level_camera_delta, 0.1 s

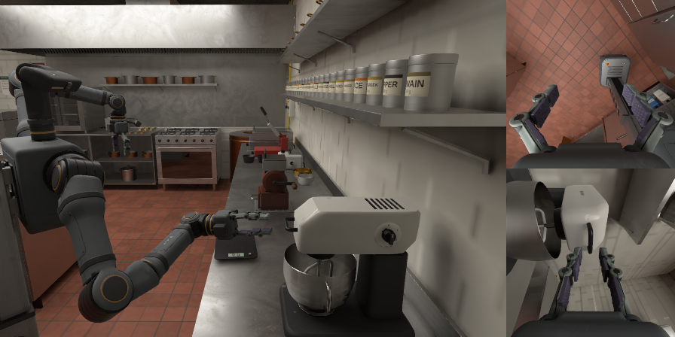R 31 368 808, 94 -16 -31, -17 -99 0, 31. L -594 283 1384, 0 100 0, 70 0 -71, 106. Camera 1546, 0 25 97, 100 0 0

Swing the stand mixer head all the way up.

R514499494500500501500 L500500500
